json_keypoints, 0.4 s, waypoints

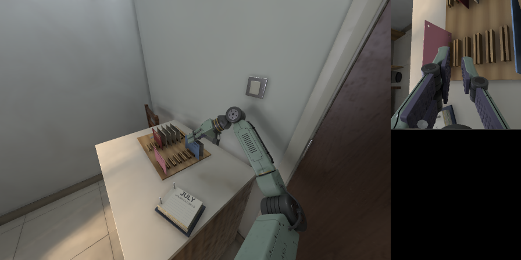R 784 144 176, 4 79 -61, 57 -52 -64, 14. Base. Camera 245 18 552, 85 17 -50, 20 -98 0
{"arm": {"points": [779.8, 49.6, 249.9, 774.6, 153.2, 187.3, 794.0, 135.6, 165.7]}, "base": [0.0, 0.0, 0.000]}

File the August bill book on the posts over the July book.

{"arm": {"points": [849.4, 132.8, 262.9, 878.4, 221.4, 185.4, 902.9, 199.4, 177.0]}}
